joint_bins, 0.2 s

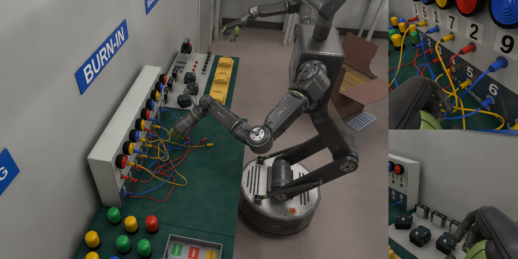R joints 41 96 -49 111 138 -31 -22, 440 -329 238, 13 55 -82, 92 24 31, 10, tips 18 29 106, 18 65 108, 7 43 74, -10 41 66, -21 39 59. L joints 48 48 -59 98 14 -79 128, 598 318 84, 55 -18 -82, -34 -94 -2, 10, tips 18 -29 106, 17 -65 108, 7 -44 74, -10 -41 66, -21 -39 59. Torso joints 403. Base. Camera 283 1298 1030, 15 -72 -67, -98 -21 1

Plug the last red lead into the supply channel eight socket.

128 128 128 128 128 128 128 26 128 128 128 128 128 128 128 128 128 128 128 128 128 128 128 131 146 124 144 146 140 109 28 128 128 128 128 128 128 128 128 128 128 128 128 128 128 128 128 128 128 128
